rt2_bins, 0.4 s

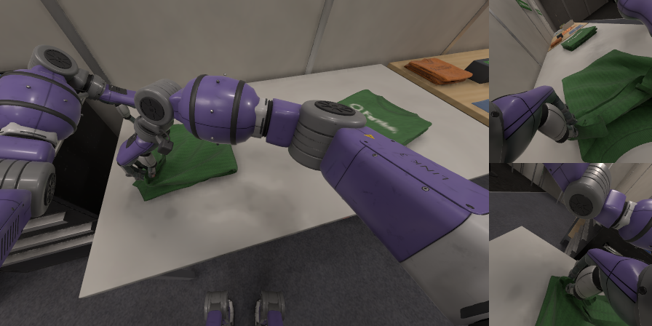R 407 251 880, 0 0 -100, -20 98 0, 1, tips 15 49 122, 20 66 124, 4 64 125, -13 62 122. L 602 338 883, 0 0 -100, -44 90 0, 0, tips 15 -35 125, 22 -50 125, 7 -50 127, -13 -47 122. Base. Head 0 54. Camera 174 0 1253, 59 0 -81, 0 -100 0

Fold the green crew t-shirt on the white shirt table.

0 120 146 99 129 128 133 255 128 128 128 128 128 128 128 128 128 128 128 128 120 147 96 128 128 125 255 128 128 128 128 128 128 128 128 128 128 128 128 128 128 128 128 128
